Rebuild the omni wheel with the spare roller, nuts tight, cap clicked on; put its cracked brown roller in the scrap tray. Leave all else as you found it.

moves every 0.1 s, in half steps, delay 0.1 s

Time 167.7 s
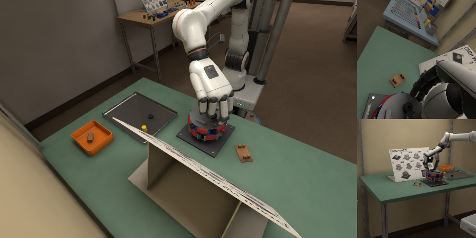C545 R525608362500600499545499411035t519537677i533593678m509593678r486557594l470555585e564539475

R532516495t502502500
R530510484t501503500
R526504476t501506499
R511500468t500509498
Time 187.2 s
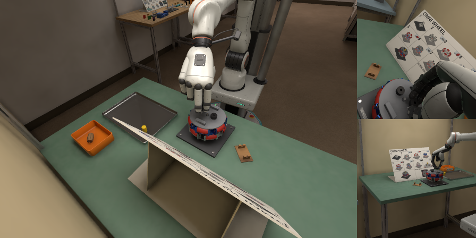C545 R514606372500600500480500402013t521550676i533584677m509584678r486561580l469559572e575536491

R498510500
R496506498
R496506498
R498506500500498500500
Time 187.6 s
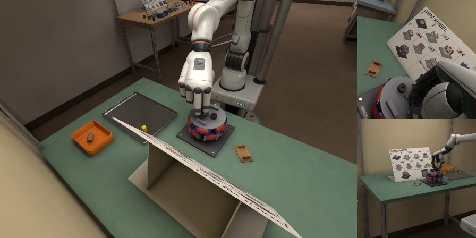C545 R514609372500600500480500402013t521550676i533584677m509584677r486561580l469559572e575536490

R500504502500502500500
R500504502500520500500
R500504502500540500500
R500504502502550500500
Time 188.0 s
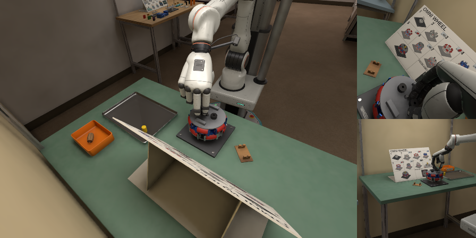C545 R514610372500600500475500403013t521549676i533583677m509584677r486561580l469559572e575536491

R500504502502550502500
R502504502502552502500
R502504502500554502500
R500504502500556502500
